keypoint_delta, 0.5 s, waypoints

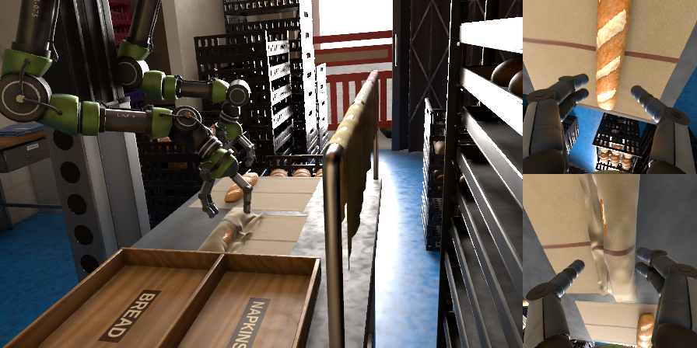R -111 393 1025, 11 99 -4, -95 12 28, 73, tips 0 -46 145, 12 45 146, -12 44 147. L -107 384 1417, 20 98 -6, -94 21 27, 60, tips 0 39 145, 12 -38 147, -12 -38 146. Base. Camera 470, -2 29 96, 100 8 0

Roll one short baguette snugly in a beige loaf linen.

R459516511550465486551509486t500500500i500500501m500500500 L500500500496501502504499500t500499500i500500500m500500500 B500500500
